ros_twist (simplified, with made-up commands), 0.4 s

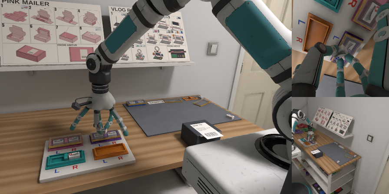R 522 343 80, 1 0 -100, 88 -48 1, 22, tips 0 -19 147, 102 -33 138, 10 14 147, -11 16 147, -101 -33 138. Base. Camera -149 446 453, 87 -36 -34, -37 -93 4

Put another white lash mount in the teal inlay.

twist: {linear: {x: -0.113, y: 0.249, z: -0.004}, angular: {x: 0.00, y: 0.00, z: 0.76}}
gripper: {position: 0.006}
thumb: {thumb_x: 0.000, thumb_y: 0.000, thumb_z: 0.000}
index: {index_x: 0.000, index_y: 0.000, index_z: 0.000}
middle: {middle_x: 0.000, middle_y: 0.000, middle_z: 0.000}
ring: {ring_x: 0.000, ring_y: 0.000, ring_z: 0.000}
little: {little_x: 0.000, little_y: 0.000, little_z: 0.000}
cmd_vel: {linear: {x: 0.000, y: 0.000}, angular: {z: 0.000}}
